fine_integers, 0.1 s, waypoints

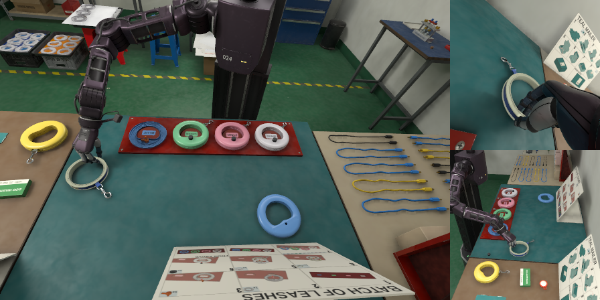R 549 -353 22, 0 0 -100, 100 1 0, 8, tips 13 28 106, 21 48 106, 5 49 106, -8 34 55, -18 33 50. Base. Camera 864 138 648, -63 -11 -77, -28 95 10
54889,-35323,2240,22054,22366,-50,803,1257,2808,10561,2082,4849,10634,493,4894,10606,-829,3393,5530,-1759,3252,5011,0,0,0

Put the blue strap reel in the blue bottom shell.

54914,-35304,2193,21877,22547,-18,0,1406,4044,10098,1882,4349,10434,493,4539,10350,-829,3393,5330,-1759,3252,4811,-1,-1,-1
